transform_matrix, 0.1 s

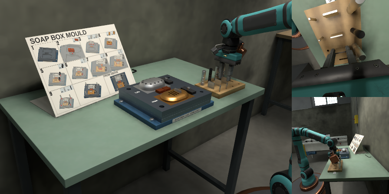R 509 -220 874, 0 0 -100, 100 -10 0, 33. Camera -72 929 1332, 62 -66 -42, -72 -69 3
matrix: 0.099 0.995 0.003 0.509 0.995 -0.099 0.001 -0.220 0.002 0.002 -1.000 0.874; gripper: 0.033

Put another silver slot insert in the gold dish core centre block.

matrix: 0.100 0.995 0.004 0.508 0.995 -0.100 0.001 -0.220 0.002 0.003 -1.000 0.880; gripper: 0.001
